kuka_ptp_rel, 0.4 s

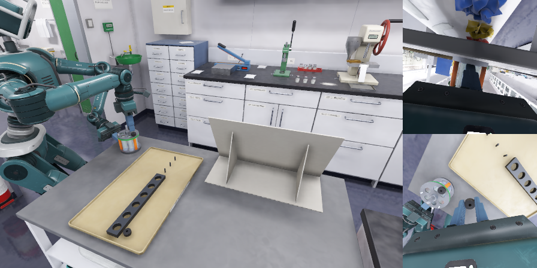R joints 100 69 -96 108 -86 92 -150, 422 -337 176, 0 0 -100, 16 -99 0, 22. L joints 82 -3 -133 103 -19 -54 -59, 376 -175 25, 53 -75 -39, 82 57 1, 0. Torso joints 379. Base. Camera 388 -1202 592, 33 81 -49, 92 -38 -2

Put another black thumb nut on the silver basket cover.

R: PTP_REL {A1 0.07, A2 -12.40, A3 -0.65, A4 2.87, A5 1.21, A6 -2.53, A7 -4.11}
R: GRIP(17.0)
L: PTP_REL {A1 0.14, A2 0.01, A3 0.06, A4 0.13, A5 0.14, A6 0.00, A7 -0.05}
L: GRIP(0.4)
SET_torso({t1 -1.0})
